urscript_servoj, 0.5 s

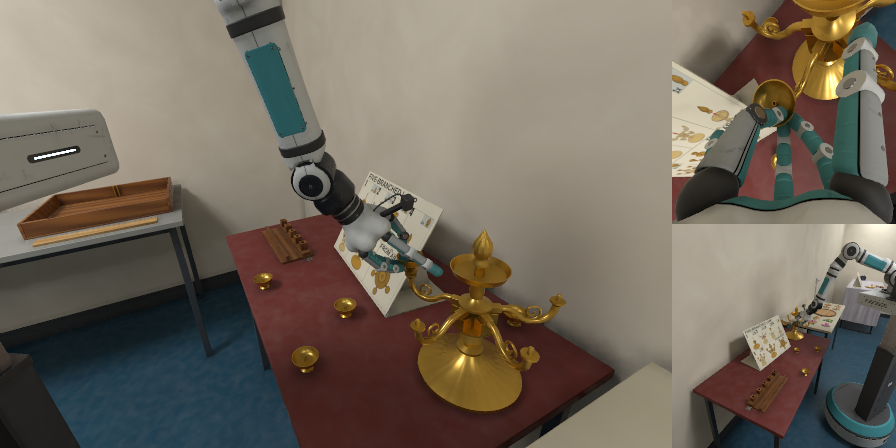R joints -49 61 101 -131 24 -28, 527 425 209, 59 20 -79, -71 -35 -62, 1, tips 0 -7 146, 98 -32 141, 7 7 147, -5 7 147, -89 -29 145. Torso joints 898. Base. Camera 501 -153 544, -15 91 -40, 99 14 -7
servoj([-0.8609, 1.0687, 1.7596, -2.2787, 0.4241, -0.4872])
rq_move(254)
set_thumb([0.000, -0.007, 0.146])
set_index([0.098, -0.032, 0.141])
set_middle([0.007, 0.007, 0.147])
set_ring([-0.005, 0.007, 0.147])
set_little([-0.089, -0.029, 0.145])
set_torso([0.898])
set_base([0.000, 0.000, 0.0000])

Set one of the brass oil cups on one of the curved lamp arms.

servoj([-0.8590, 1.0868, 1.7484, -2.2944, 0.4293, -0.4719])
rq_move(255)
set_thumb([0.002, 0.008, 0.136])
set_index([0.100, -0.033, 0.140])
set_middle([-0.002, -0.001, 0.141])
set_ring([0.008, -0.009, 0.133])
set_little([-0.090, -0.029, 0.144])
